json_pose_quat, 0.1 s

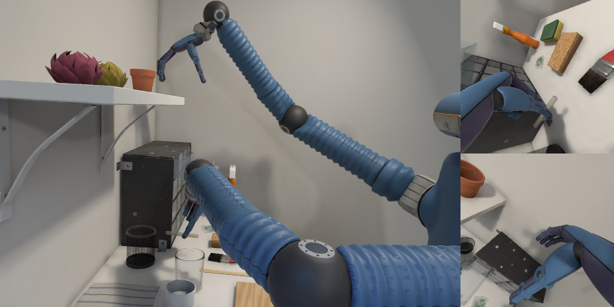R 854 -328 1394, 0 0 -100, 100 0 0, 116, tips 15 -27 139, 23 111 142, 6 111 142, -11 111 137. L 798 -179 927, 34 -7 -94, 14 99 -2, 3, tips 16 -22 145, 15 -44 142, 6 -37 74, -9 -34 59. Camera 672 797 1315, 1 -99 -14, -100 -2 6
{"right": {"position": [0.854, -0.328, 1.394], "rotation": [0.001, -0.707, -0.707, 0.000], "gripper": 0.116, "thumb": [0.015, -0.027, 0.139], "index": [0.023, 0.111, 0.142], "middle": [0.006, 0.111, 0.142], "ring": [-0.011, 0.111, 0.137]}, "left": {"position": [0.798, -0.179, 0.927], "rotation": [0.173, 0.069, 0.982, -0.023], "gripper": 0.003, "thumb": [0.016, -0.022, 0.145], "index": [0.015, -0.044, 0.142], "middle": [0.006, -0.037, 0.074], "ring": [-0.009, -0.034, 0.059]}}

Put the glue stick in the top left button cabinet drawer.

{"right": {"position": [0.854, -0.328, 1.393], "rotation": [0.000, -0.707, -0.707, 0.000]}, "left": {"position": [0.783, -0.164, 0.975], "rotation": [0.171, 0.032, 0.984, -0.034], "gripper": 0.000, "thumb": [0.016, -0.029, 0.145], "index": [0.016, -0.038, 0.139], "middle": [0.006, -0.037, 0.070], "ring": [-0.009, -0.036, 0.058]}}
